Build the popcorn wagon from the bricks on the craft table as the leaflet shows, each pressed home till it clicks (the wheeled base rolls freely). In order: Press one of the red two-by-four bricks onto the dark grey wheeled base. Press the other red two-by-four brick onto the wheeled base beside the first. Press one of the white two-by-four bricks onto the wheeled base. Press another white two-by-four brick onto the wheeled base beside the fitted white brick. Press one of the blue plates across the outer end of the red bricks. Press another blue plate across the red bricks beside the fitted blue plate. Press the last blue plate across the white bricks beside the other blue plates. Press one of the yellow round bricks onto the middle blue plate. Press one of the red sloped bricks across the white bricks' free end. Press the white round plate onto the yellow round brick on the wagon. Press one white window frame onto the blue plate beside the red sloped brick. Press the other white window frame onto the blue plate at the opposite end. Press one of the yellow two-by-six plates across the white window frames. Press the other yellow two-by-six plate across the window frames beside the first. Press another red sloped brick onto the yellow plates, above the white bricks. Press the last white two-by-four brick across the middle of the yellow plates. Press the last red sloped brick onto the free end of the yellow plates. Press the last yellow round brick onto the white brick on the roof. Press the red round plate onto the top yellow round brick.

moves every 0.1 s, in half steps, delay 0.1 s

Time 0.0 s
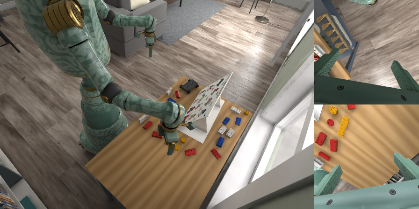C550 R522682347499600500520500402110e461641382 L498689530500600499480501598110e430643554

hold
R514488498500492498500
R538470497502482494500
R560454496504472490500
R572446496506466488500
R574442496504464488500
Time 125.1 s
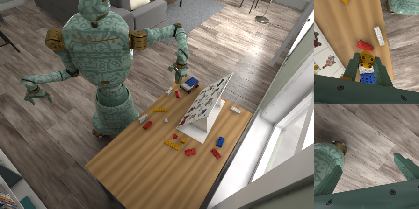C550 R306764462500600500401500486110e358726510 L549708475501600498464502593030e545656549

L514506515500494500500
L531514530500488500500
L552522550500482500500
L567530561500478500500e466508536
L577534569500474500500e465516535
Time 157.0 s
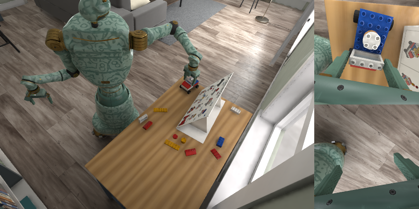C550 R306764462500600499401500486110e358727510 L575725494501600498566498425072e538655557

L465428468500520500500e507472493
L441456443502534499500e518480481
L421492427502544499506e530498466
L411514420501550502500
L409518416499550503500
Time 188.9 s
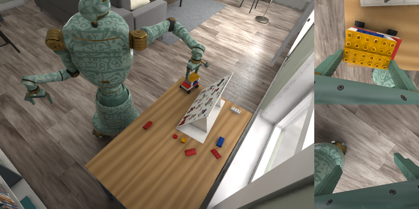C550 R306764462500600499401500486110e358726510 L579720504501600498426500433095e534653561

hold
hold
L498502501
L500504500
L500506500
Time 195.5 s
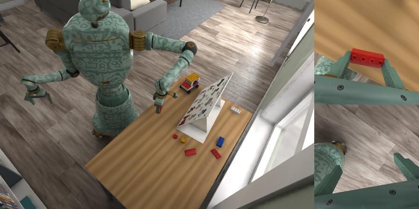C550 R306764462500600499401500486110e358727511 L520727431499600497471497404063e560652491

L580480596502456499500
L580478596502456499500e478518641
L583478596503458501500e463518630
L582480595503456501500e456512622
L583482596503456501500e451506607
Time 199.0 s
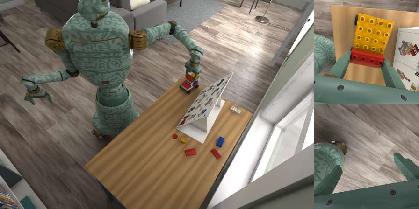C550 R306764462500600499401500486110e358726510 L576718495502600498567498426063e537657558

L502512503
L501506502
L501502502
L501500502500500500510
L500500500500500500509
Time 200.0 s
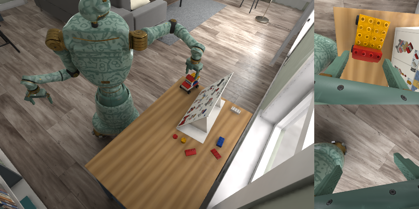C550 R306764462500600499401499486110e358726510 L576713496502600498567497426072e537654558

L503374501e504440492
L509370499503496501500e507438488
L524372496501484502500
L543378496500472500500
L562388495500460500500
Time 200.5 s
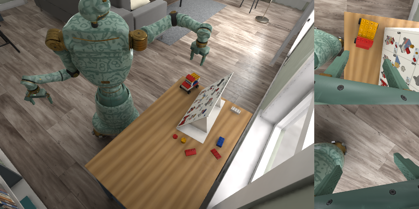C550 R306764462500600499401500486110e358726510 L579678496501600499572498431072e538640556

L570402494500452500506
L563424494500456500500
L546446496499468498500
L525470498501482497500
L510488501
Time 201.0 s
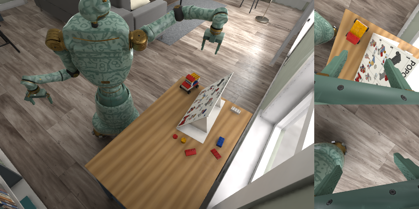C550 R306764462500600499401500486110e358726510 L593658494501600498591498458078e543625545

hold
hold
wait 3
B498502498
B495504496
B492506493
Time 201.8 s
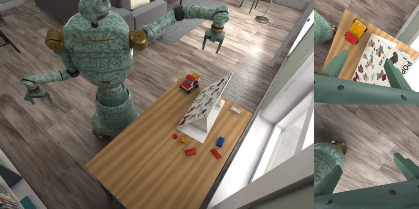C550 R306764462500600499401500486110e358726511 L594657494502600499591498459078e544624544

B490508491
B488510489
B485512487
B483514484
B480517482
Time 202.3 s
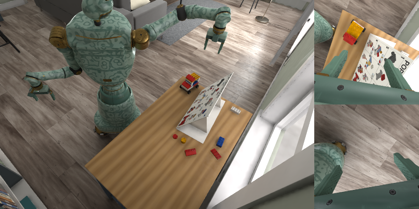C550 R309764473500600500401500490110e362726519 L597657494502600499590498456078e548624545

B478519480
B476520478
B474522476
B472524475
B470525473
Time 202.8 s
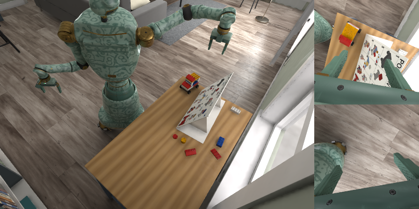C550 R314764494500600500400500497110e371726536 L604657494502600499586498449078e559624548

B468527471
B467528470
B466529469
B464531468
B463532466
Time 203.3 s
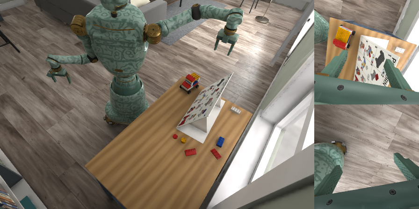C550 R325764522500600500400500508110e386726558 L613657492502600499580498441078e574624551

B462533465
B461533464
B460534464
B460534464
B460535464
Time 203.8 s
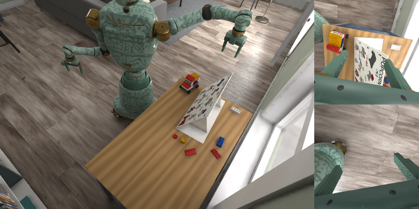C550 R342764555500600500402500520110e407726583 L624657489501600498572498431078e593624552

B460535463
B460535463
B459535463
B459535463
B460534463
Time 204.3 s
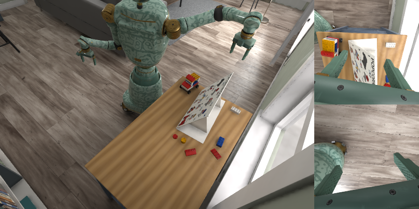C550 R365764587499600500406500533110e433726606 L635657484501600498562498422078e613624550

B461534464
B462533465
B462532466
B463531467
B464531467
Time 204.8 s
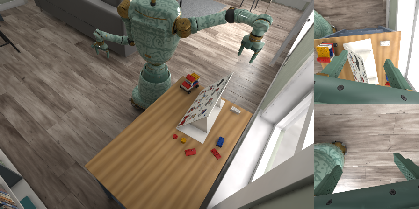C550 R390764615499600500411500545110e460726625 L645658477501600498552498414078e631624547

B466530469
B468528471
B469526472
B471525473
B473523475
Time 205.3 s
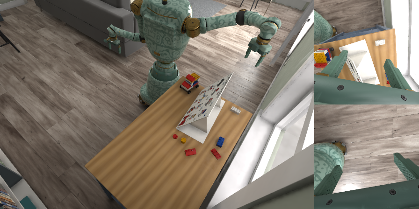C550 R415764636499600500416500555110e486726639 L653658471501600498542498409078e647624541

B475521477
B476519479
B479518481
B481516483
B483514485
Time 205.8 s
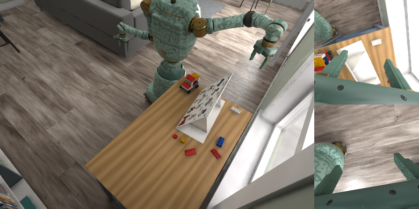C550 R433764649499600500421500561110e505726646 L657657467501600498535498406078e658624536

B486512487
B489509490
B491507492
B493505494
B496503497
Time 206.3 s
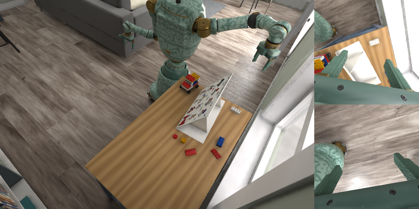C550 R445764656499600500424499565110e516726650 L660658463500600498530498405078e663624533

hold
hold
hold
hold
L496522485500486500500
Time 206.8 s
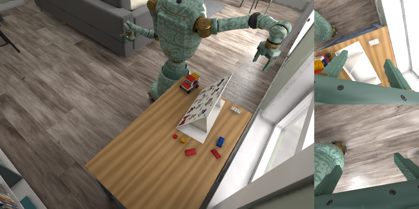C550 R447764658499600500424500565110e517726650 L661658463500600498530498405078e664624533

L489546466500470500500
L482574443500454500500
L479592432500442500500
L477608432498442500500
L480616441498450500500
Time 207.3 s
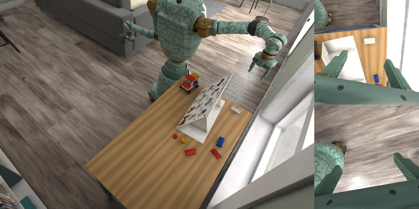C550 R447764658499600500424500565110e517726651 L657671453500600499557499418078e664634524

L487624462498466500500e494560469
L494630483500482500500e499552490
L498634498e502546498
L500634502e500540498
L499630504e498534498
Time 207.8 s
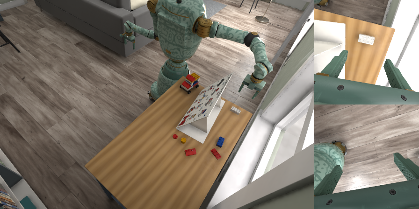C550 R447764658499600500424500565110e517726651 L654704443500600499577499436078e663648516

L501622504e495532491
L501596504
L502566502
L502532502
L502510502
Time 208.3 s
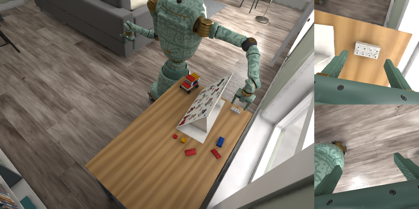C550 R447764658499600500424500565110e517726650 L654732443500600499577499436078e661655513

hold
hold
L500516500500500502500
L500534498
L502542498
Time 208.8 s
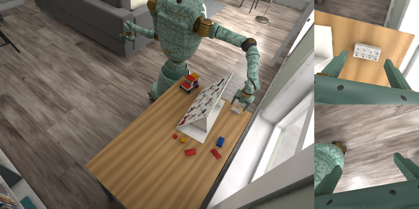C550 R447764658499600500424500565110e517726650 L654734443500600498577499436078e661655513

L502538500
L500528502
L500516502498500502460
L500506500498500500460
L500502500500500500460
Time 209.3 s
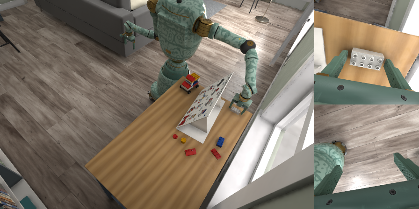C550 R447764658499600500424500565110e517726650 L654743443499600498577500436076e659657510

L500500500500500500490
L500496500500500500490
L500478502500500500490
L500452500
L500422500e515488526
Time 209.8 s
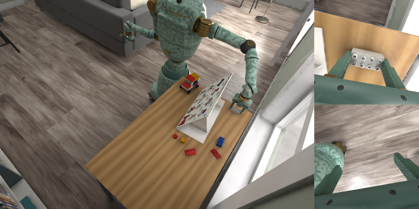C550 R447764658499600500424500565110e517726650 L654741443499600498577500436062e659657511

L500402500e515488524
L506388501500506500500
L516384504502512500500
L535388511502526500500
L550396515502538500500
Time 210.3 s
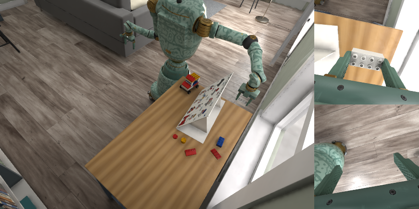C550 R447764658499600500424500565110e517726650 L656716444499600497574499433062e663651517

L562404519500546500500e507466519
L564414519500546498500
L552434515500538498500
L539452511500528500500
L520474505500516500500
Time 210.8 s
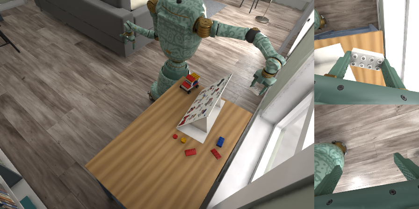C550 R447764658499600500424500565110e517727650 L669695448499600498548499412062e665642522

hold
hold
hold
hold
B501499501
B503498503
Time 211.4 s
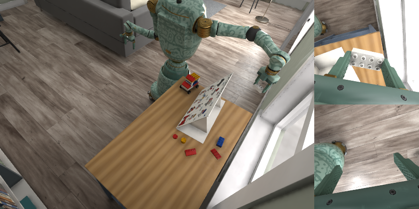C550 R447764658499600500424500565110e517727651 L672690449499600498539499408062e665640522

L500498502 B505496505
B507494507
B510493510
B512491512
B515489514
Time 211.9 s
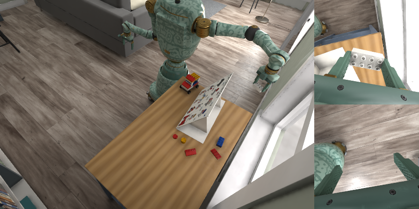C550 R442764655499600500423500564110e512727649 L672690451499600498541499409062e663640523

B517488517
B519486519
B520485520
B522483522
B525482525
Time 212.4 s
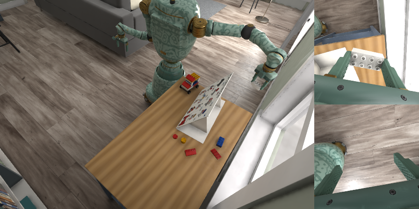C550 R429764645499600500419500559110e499727643 L671690455499600498547499412062e657640528

B527480527
B529479528
B530478530
B531477531
B533476533
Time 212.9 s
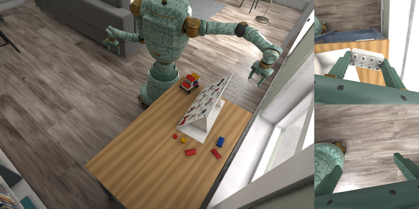C550 R411764630499600500414500552110e479727633 L668690462499600498554499416062e647640533

B535475534
B536474535
B537473536
B539473538
B540472539
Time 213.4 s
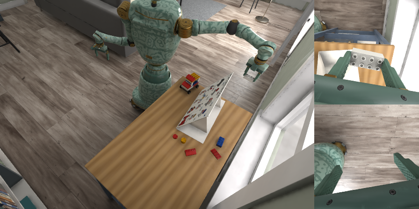C550 R386764603499600500408500539110e455727618 L664690472499600498565499424062e634640540

B540471539
B541470540
B542470541
B543470542
B543470542
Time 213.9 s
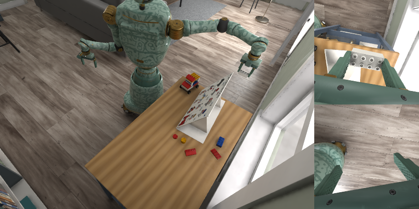C550 R363764572499600500403500526110e429727596 L657690482500600498576499435062e618640544

B543470542
B542470542
B542470542
B543469542
B543470541
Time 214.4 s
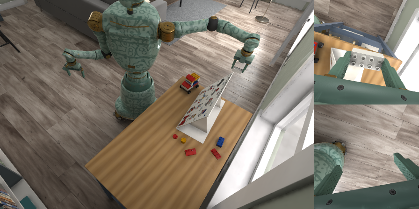C550 R345764535500600500401500511110e407727569 L649690491500600498585499447062e601640547

B542470541
B541471540
L501500501 B541471540
B540471539
B539472539
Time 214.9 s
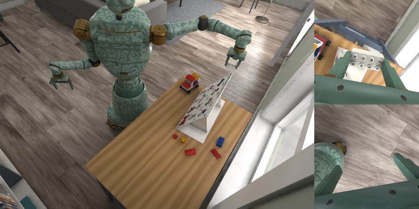C550 R333764497500600500400500496110e389727540 L640690499501600498592499460062e584640547

B538473537
B537473536
B535474535
B534476533
B533477532
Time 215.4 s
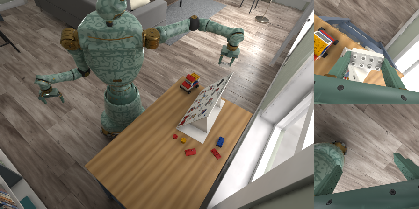C550 R326764462500600500402500482110e376727512 L630690505501600498596499473062e569640545

B531477531
B529478529
B527480527
B526482526
B524483524
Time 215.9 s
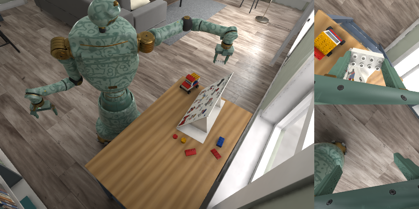C550 R324764433500600499404500472110e369727488 L622690508501600498599498483062e557640542

B522484521
B520485519
B518486518
B515488516
B513490513
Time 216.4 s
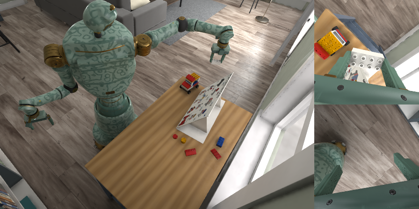C550 R325764412500600499406500465110e365727470 L617690510501600498600499491062e549640538

B511492511
B509493509
B507495507
B504497504
hold
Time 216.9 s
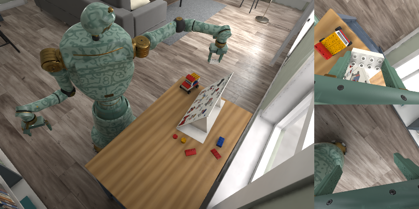C550 R326764402500600499408500461110e364727461 L614690511501600498600499495062e545640537

hold
hold
hold
L484508495500512500500
L465518488500524500500
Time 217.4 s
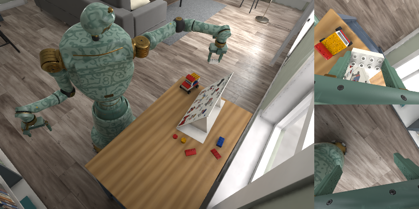C550 R327764401500600499408500461110e364727461 L613690511501600498600499495062e544640537

L444528483500538500500
L429534477500550500500
L420540474501558502500
L417542471499560503500e461514534
L419542472499558503500e464516531
